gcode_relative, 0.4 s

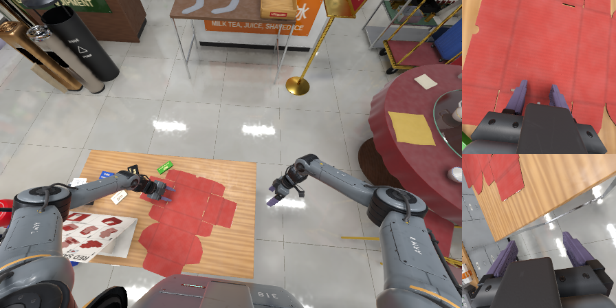R 333 -197 898, -43 39 -82, 82 -22 -53, 94. L 293 369 820, -11 -50 -86, -98 19 1, 47. Base. Head 6 69. Camera 216 6 1769, 36 4 -93, 10 -100 0

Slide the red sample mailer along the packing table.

T2 G91 G1 X0.0 Y0.1 Z3.4 A0.0 B0.0 C0.0 S39.3
